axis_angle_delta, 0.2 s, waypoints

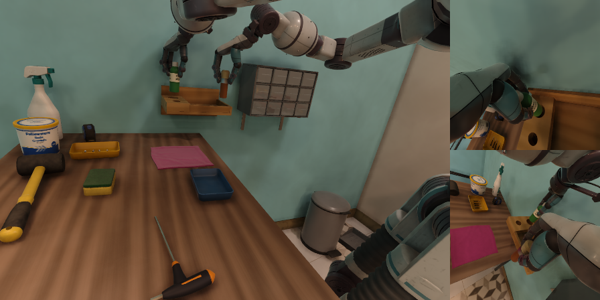R 654 -143 293, 0 1 -100, 99 14 0, 21, tips 21 36 153, 30 80 155, 6 74 155. L 912 -130 288, 0 0 -100, -100 -3 0, 34, tips 22 -27 153, 30 -82 154, 6 -81 154. Base. Camera 143 666 356, 47 -81 -35, -84 -54 11

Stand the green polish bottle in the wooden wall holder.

right position: 0.0 -0.1 0.0; gripper: 0.6; thumb: 0.2 2.2 -0.7; index: 0.0 -1.7 -0.6; middle: 0.1 -0.6 -0.2
left position: 0.1 0.1 -0.6; gripper: 2.0; thumb: 0.3 -3.4 -1.0; index: -0.1 2.1 -0.7; middle: 0.1 1.1 -0.4
base: 0.0 0.0 0.0
